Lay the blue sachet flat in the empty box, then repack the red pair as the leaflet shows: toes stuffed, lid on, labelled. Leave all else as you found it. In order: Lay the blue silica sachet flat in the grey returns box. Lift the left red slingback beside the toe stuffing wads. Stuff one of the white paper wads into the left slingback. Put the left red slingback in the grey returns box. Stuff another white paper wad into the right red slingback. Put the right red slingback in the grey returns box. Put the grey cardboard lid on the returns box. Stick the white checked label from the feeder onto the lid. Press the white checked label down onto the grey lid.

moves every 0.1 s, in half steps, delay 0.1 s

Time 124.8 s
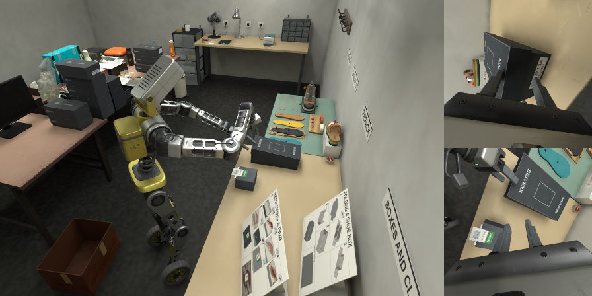C536 R544720580527594523587466535030e506686502 L545763612580556479446583516061e435707640

L500524500
L500522500
L500514502
hold
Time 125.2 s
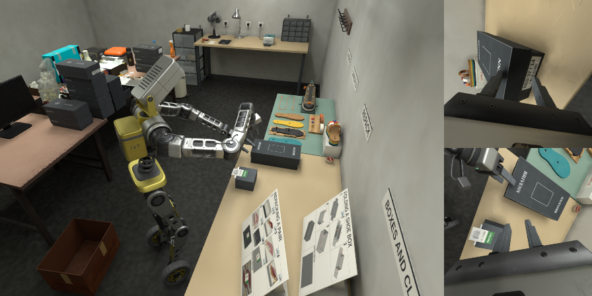C536 R544720580527594523587466535030e506686502 L545769612579557479445582517061e436709637

hold
L496484500
L492462502
L492438504
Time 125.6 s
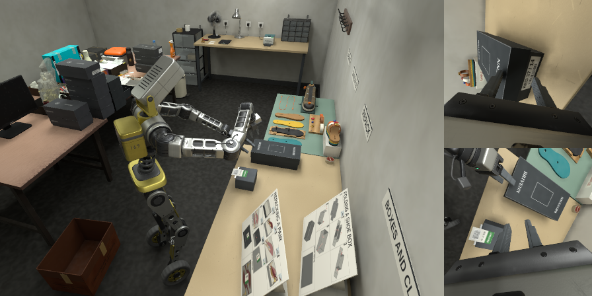C536 R544720580527594523587466535030e506686502 L544768612579557479445582517061e436709638

L488432502
L490440500500502500500
L490458496498504502500
R500502500 L484476478496506502500
